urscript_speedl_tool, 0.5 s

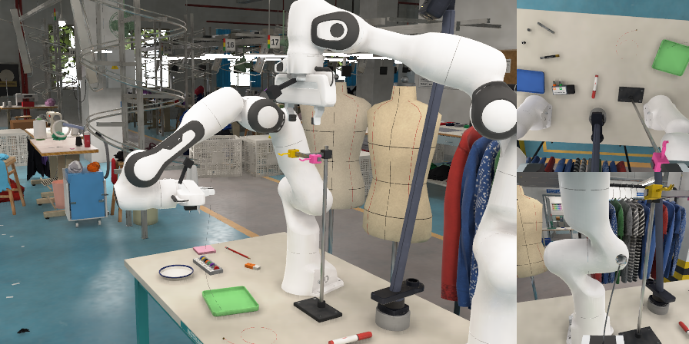R -146 379 1625, 96 0 29, 29 0 -96, 0. L 113 124 1339, 0 100 0, -56 0 83, 80. Camera 754, 0 19 98, 100 -1 0

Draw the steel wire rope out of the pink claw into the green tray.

speedl(in_tool([-0.109, -0.090, 0.050, 0.00, 0.00, 0.00]), a=5) # right
rq_move(255) # right
speedl(in_tool([0.000, 0.000, 0.000, 0.00, 0.00, 0.00]), a=5) # left
rq_move(0) # left
